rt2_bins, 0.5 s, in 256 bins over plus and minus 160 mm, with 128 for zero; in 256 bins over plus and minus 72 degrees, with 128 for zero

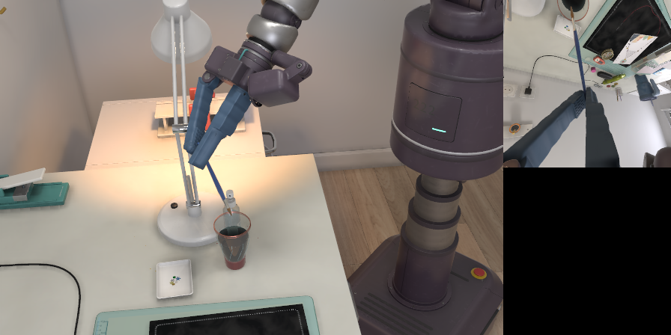R 732 -138 310, 74 -7 -67, 4 100 -5, 3. Camera 1233 451 863, -59 -54 -60, -66 75 -4

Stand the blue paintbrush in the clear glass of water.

0 128 130 75 128 128 128 255
